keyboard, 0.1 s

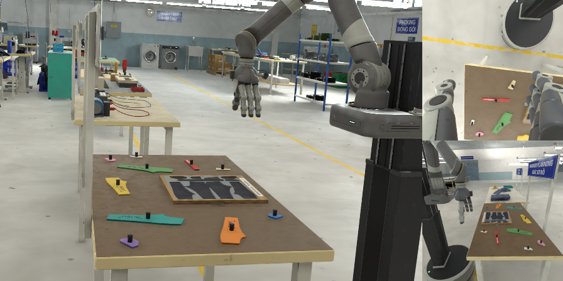R 148 295 2308, 0 100 0, 30 0 -95, 152, tips 0 -92 176, 30 90 178, 0 90 178, -30 90 178. Base. Camera 524, 1 19 98, 100 -6 0

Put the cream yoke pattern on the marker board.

> f3
